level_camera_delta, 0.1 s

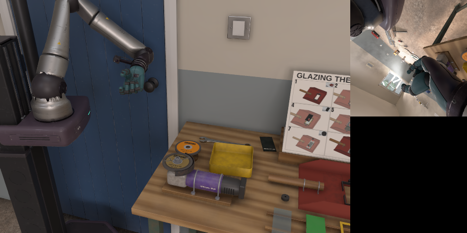R -189 421 1050, -13 -40 -91, -14 91 -38, 21, tips 15 20 125, 15 69 126, 6 44 74, -10 40 66, -21 39 60. Base. Camera 735, -1 47 88, 100 2 0

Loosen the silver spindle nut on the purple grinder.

R524506477498524452480t501518496i502480494m500500498r500500497l500500498 B500500500
